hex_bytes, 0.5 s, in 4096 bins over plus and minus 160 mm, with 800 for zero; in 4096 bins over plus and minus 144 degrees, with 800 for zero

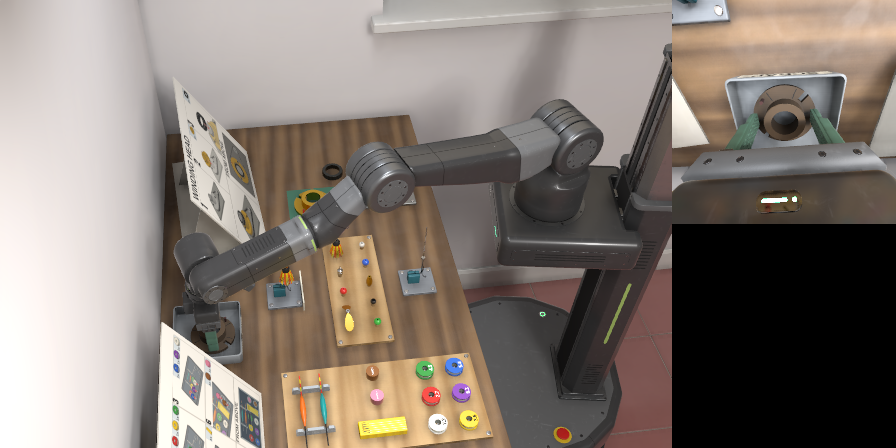R -258 1314 954, 0 100 0, 16 0 -99, 74. Camera 1341, 0 72 69, 100 0 0

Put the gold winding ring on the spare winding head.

8217EB61580080080041B
